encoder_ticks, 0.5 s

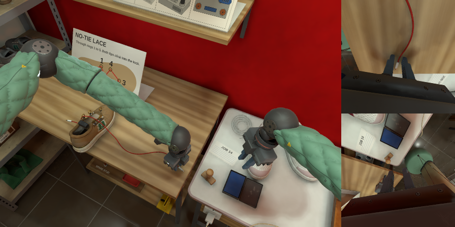R joints 107 81 -114 123 -78 78 102, 569 -431 196, -11 23 -97, -90 -44 0, 24. L joints 93 4 -118 102 86 -62 162, 590 -199 12, 0 0 -100, 89 -46 0, 21. Torso joints 664. Base. Camera 151 -287 928, 60 16 -79, 24 -97 -1
3261,2971,751,3443,1165,2939,3212,24,3104,2091,702,3212,3027,1345,3887,21,664,0,0,2048

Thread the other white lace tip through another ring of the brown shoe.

3261,2970,751,3442,1166,2940,3212,24,3102,2093,702,3213,3022,1350,3889,15,664,0,0,2048
